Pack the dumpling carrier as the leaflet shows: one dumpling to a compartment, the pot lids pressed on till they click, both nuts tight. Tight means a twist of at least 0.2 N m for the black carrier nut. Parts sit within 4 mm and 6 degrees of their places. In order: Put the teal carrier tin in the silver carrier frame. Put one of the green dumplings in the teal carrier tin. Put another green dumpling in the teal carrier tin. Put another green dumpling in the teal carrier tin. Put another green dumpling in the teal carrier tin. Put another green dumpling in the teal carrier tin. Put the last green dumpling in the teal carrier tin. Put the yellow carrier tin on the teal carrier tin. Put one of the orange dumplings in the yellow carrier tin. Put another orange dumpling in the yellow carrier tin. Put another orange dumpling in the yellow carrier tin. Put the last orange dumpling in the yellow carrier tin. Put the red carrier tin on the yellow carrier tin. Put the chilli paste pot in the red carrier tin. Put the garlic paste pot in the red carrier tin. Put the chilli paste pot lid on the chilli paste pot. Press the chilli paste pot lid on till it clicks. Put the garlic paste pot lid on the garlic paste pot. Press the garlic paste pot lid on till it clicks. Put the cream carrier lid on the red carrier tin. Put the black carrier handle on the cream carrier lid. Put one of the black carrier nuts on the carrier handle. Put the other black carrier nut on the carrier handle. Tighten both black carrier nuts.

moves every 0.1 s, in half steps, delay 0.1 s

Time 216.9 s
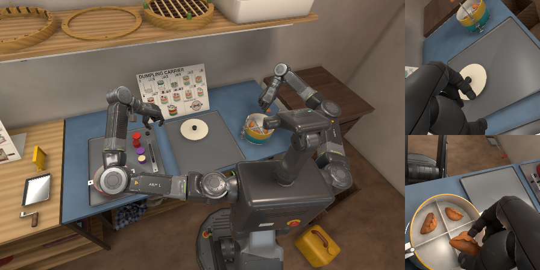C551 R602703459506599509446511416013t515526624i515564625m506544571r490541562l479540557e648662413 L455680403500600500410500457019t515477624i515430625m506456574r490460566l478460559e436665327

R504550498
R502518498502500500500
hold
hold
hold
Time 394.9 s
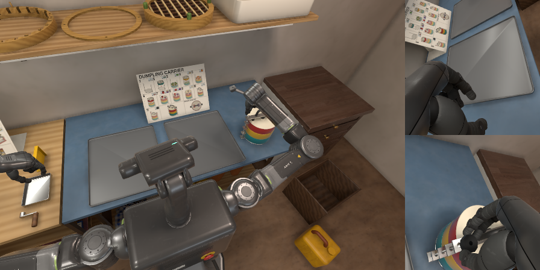C551 R571687442500600500545500589019t515529624i524562625m507564625r490543556l478542551e609661362 L355680336500600500424500434019t515477624i515430625m506456574r490460566l478460559e357664258

hold
R498498500
hold
R500500500
R500502500
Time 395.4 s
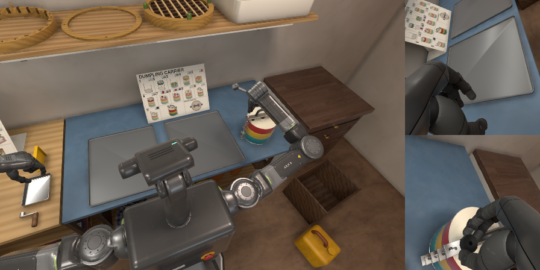C551 R573687444500600500546500589019t516529624i524562625m506564625r490543556l478542551e609661362 L355680336500600500424500434019t515477624i515430625m506456574r490460566l478460559e357664258

R498506500
R498508500
R500512500
R502512500
R500512500
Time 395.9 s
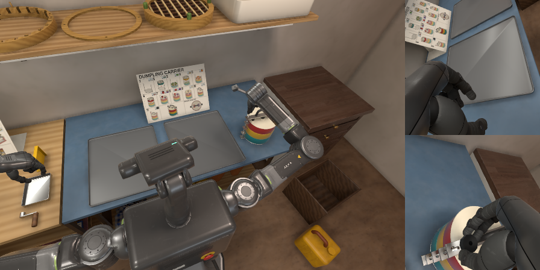C551 R573689444500600500546500589019t516529624i524562625m506564625r490543556l478542551e610662362 L355680336500600500424500434019t515477624i515430625m506456574r490460566l478460559e357664258

R500510500
R500512500t500510497m500496498
R500512500
R500512500
R500510500
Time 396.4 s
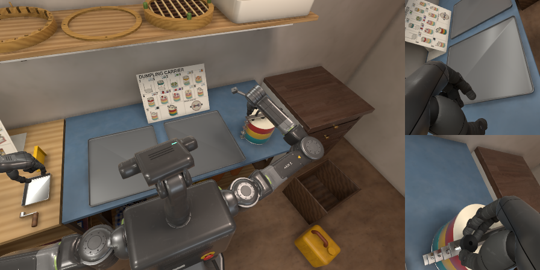C551 R573692444500600500546500589019t516529624i524562625m506564624r490543556l478542551e610662361 L355680336500600500424500434019t515477624i515430625m506456574r490460566l478460559e357664258

R500510500
R500512500
R500512500
R500512500
R500512500
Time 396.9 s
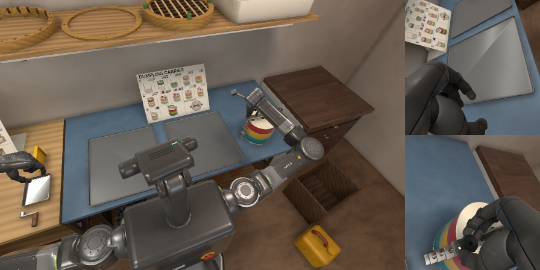C551 R573695444500600500546500589019t515529624i524562625m506564624r490543556l478542551e610663361 L355680336500600500424500434019t515477624i515430625m506456574r490460566l478460559e357664258

R500498500
hold
R500492500
hold
hold
hold
